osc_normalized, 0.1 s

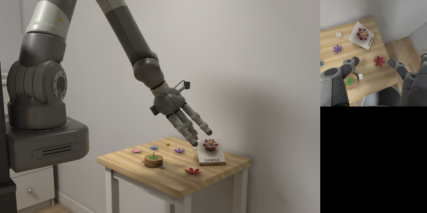R 583 39 149, 52 -14 -84, -24 -97 1, 82, tips 0 -53 176, 30 124 157, 0 52 178, -30 124 157. Base. Camera -236 -923 500, 58 79 -20, 81 -59 0

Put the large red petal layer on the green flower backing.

[0.006, -0.024, -0.054, 0.015, 0.058, 0.034, 0.09, 0.000, 0.000, 0.000, 0.000, 0.000, 0.000, 0.000, -0.028, -0.038, 0.000, 0.000, 0.000, 0.000, 0.000, 0.000]
